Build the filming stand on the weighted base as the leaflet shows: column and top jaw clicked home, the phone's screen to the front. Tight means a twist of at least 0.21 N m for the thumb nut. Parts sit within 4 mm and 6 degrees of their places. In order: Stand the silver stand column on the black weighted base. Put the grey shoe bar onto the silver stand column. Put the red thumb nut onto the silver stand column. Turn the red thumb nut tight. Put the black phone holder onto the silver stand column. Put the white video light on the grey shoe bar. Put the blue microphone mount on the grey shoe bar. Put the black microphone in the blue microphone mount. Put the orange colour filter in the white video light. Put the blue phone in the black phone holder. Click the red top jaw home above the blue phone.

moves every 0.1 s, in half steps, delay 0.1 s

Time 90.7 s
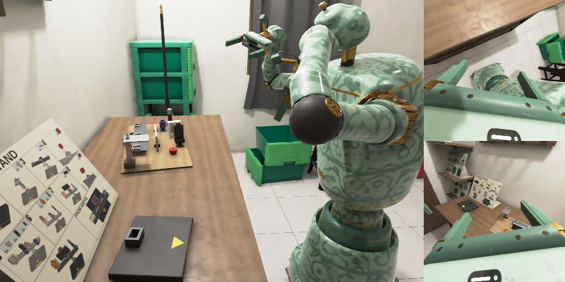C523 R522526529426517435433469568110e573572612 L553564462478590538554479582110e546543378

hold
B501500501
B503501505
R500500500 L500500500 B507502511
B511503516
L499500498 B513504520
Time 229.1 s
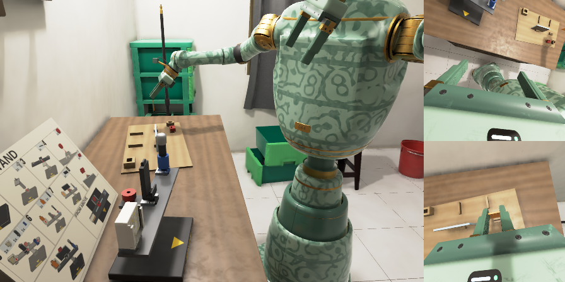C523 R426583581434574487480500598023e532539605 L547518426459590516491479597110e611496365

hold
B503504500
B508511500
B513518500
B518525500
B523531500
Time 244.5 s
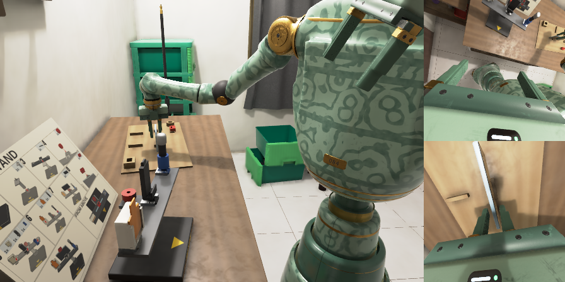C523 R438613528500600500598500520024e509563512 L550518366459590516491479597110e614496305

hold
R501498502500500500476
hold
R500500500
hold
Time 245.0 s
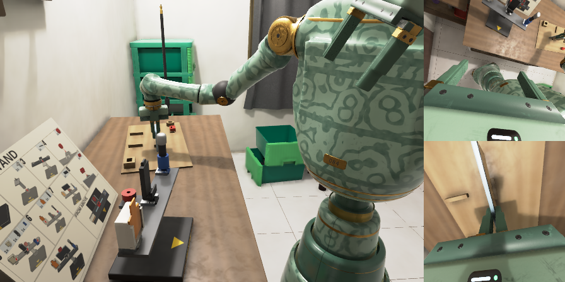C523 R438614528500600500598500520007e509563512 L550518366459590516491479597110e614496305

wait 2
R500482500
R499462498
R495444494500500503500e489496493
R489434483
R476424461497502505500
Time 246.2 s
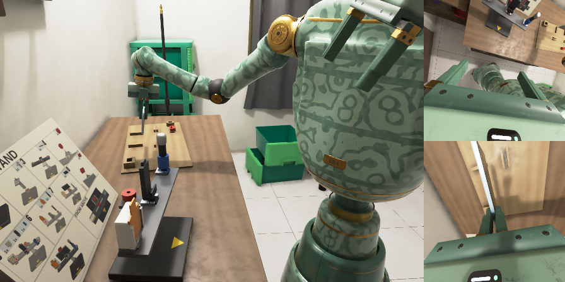C523 R430582507483598489597518515007e506559513 L550518366459590516491479597110e614496305

R513424383463502525500e518516503
R523428383461502522500e517526489
R536432383459502516500e517526486
R546434385456500510500e514522486
R554438386461498503500e510514490
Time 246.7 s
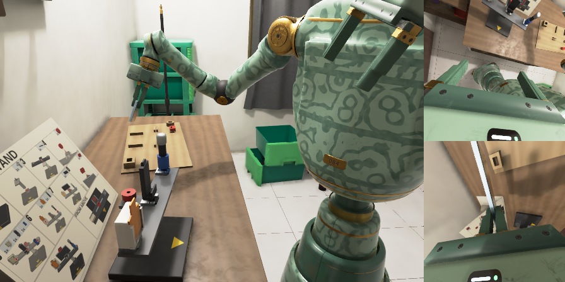C523 R438561473465582455592540501007e510564511 L550518366459590516491479597110e614496305

R560442387468498495500e501504494
R567448389476498486500e488488504
R569454392484496480500e474468513
R572460395495496475500e456444515
R575464395506498472500e436420511
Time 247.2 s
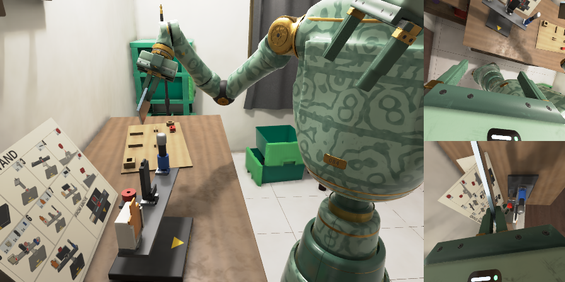C523 R454549447474576440596529496007e505557513 L550518366459590516491479597110e614496305

R571474401515498475500e426414488
R566480407521500475500e422420455
R559484414526502479500e423428428
R551490417529502482500e433436408
R546494411531502485500e441438386
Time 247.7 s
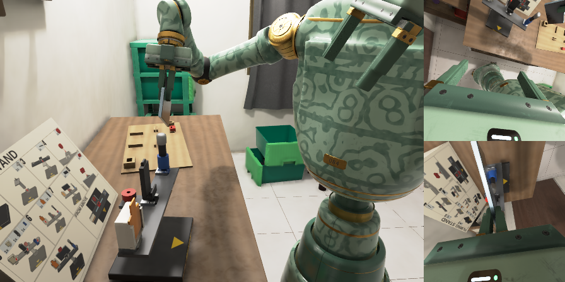C523 R471544421493590458600507499007e485537499 L550518366459590516491479597110e614496305

R540498398537504488500e450440363
R533508388538504492500e466438350
R513520383533504496500e485444355
R493532390527504499500e505470364
R470548400523504502500
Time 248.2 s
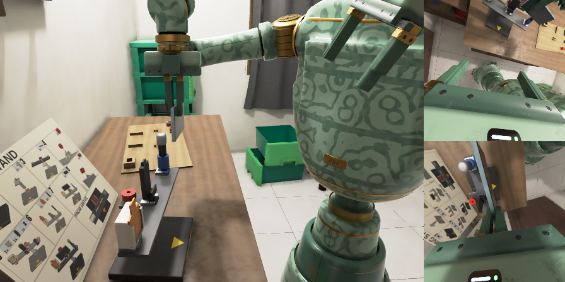C523 R479548392501599490600499496007e478523461 L550519365459590516491479597110e614496305

R456562420515504503500e527514400
R452574451508502504500e523530443
R458574483503502503500
R469562500
R478542502
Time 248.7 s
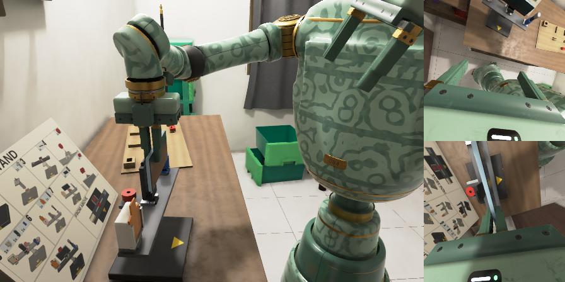C523 R468566377500600501600500493007e483530446 L550519366459590516491479597110e614496305

R491522502
hold
hold
hold
hold
R500498500
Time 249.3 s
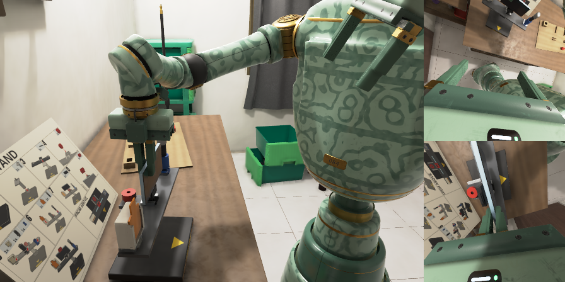C523 R466570377500600500600500493007e484532446 L550518366459590516491479597110e614496305

hold
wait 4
R496500501499498498500
R491500502
R491502502
R493504501
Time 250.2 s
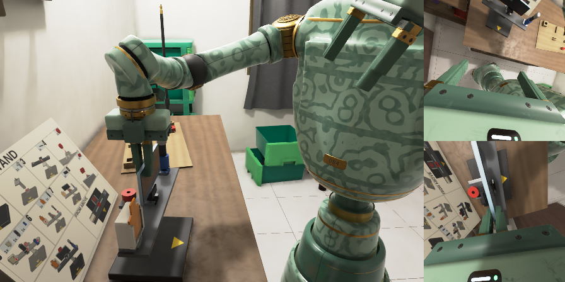C523 R464571378501600500600499494007e484532446 L550518366459590516491479597110e614496305

R497506500
R500508500
R501508502
R501508502
R503508500
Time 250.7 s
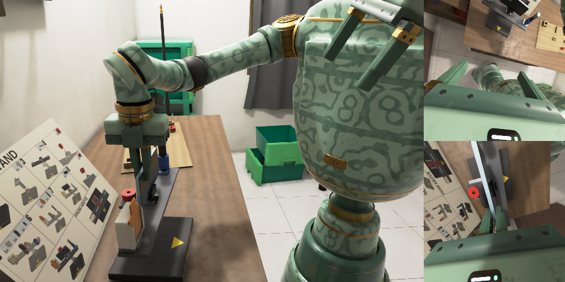C523 R463573377500600499600500494007e484534446 L550518366459590516491479597110e614496305

R503508500
R503508500
R501508502
R501498502
hold
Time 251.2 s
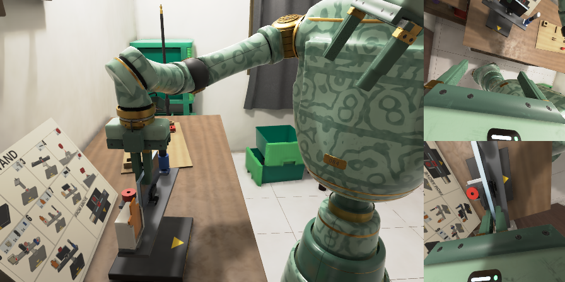C523 R464575377500600500600500494007e485535446 L550518366459590516491479597110e614496305

hold
hold
hold
hold
R500498500500500500517
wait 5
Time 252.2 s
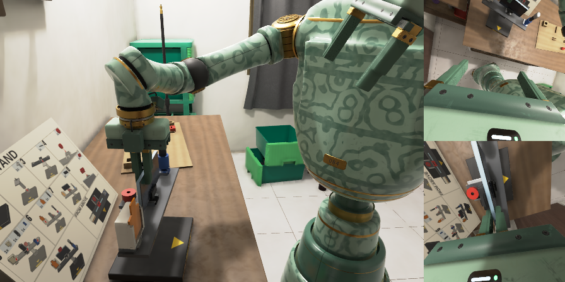C523 R464575377500600500600500494016e485535446 L550518366459590516491479597110e614496305

R501500502
hold
hold
hold
R500480500
R500458500
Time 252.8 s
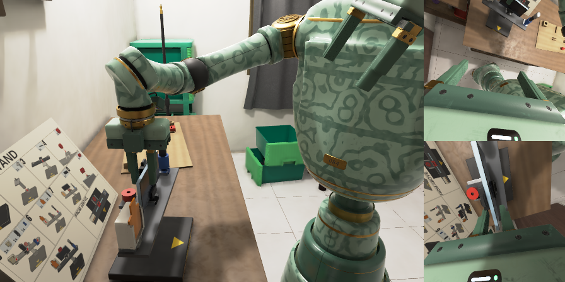C523 R464574377500600500600499494024e484534446 L550518366459590516491479597110e614496305

R501442502
R501436502
R500442500
R500452500
R500472500
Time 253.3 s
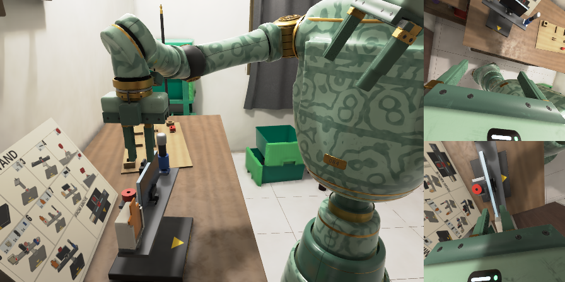C523 R464558377500600499600500494024e482524445 L550518366459590516491479597110e614496305

hold
hold
hold
B499499499
B497495497
B493489494
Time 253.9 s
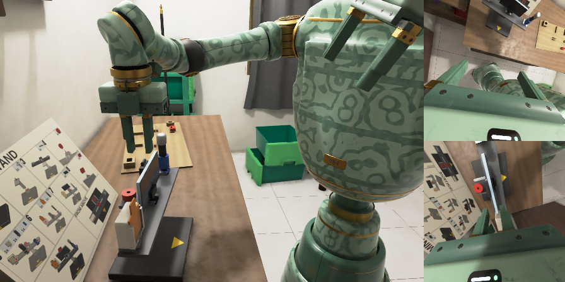C523 R464557378500600500600500494024e482523446 L550519366459590516491479597110e613496306

B489483491
B486477487
B483472485
B480468483
B478464480
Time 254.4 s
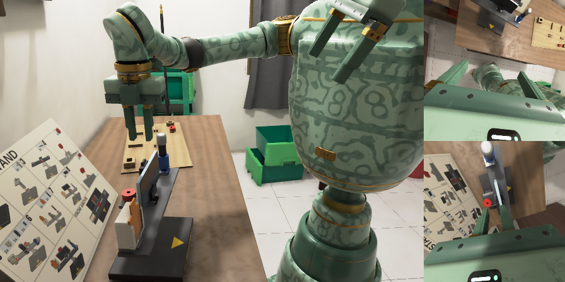C523 R459557401500600500599500489024e481523468 L544519385460590518496479598110e605496321

B476461478
B474459477
B473457476
B472456476
B473457476
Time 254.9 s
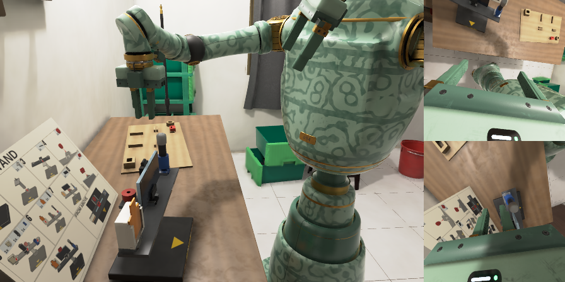C523 R454557441500600500598500480024e482523505 L537519417462590522505479598110e592496348

B474458476
B474459477
B476462479
B478465481
B481470483
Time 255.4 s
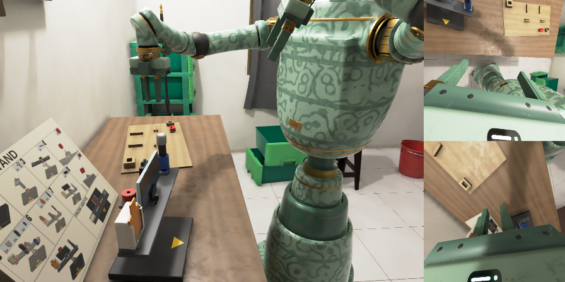C523 R453557479500600499596500472024e486523540 L534518448464590524513479597110e582496374

B484474485
B488479488
B490484492
B494491495
hold
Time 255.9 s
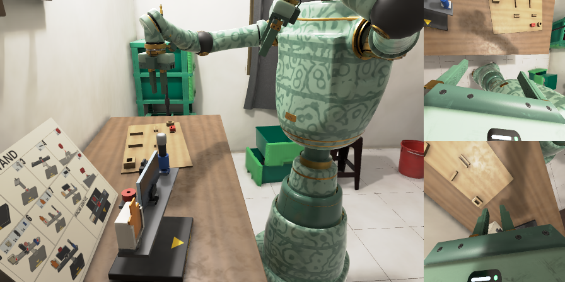C523 R453557497500600499595499468024e488523557 L533518463465590526517479596110e578496387

hold
hold
hold
hold
hold
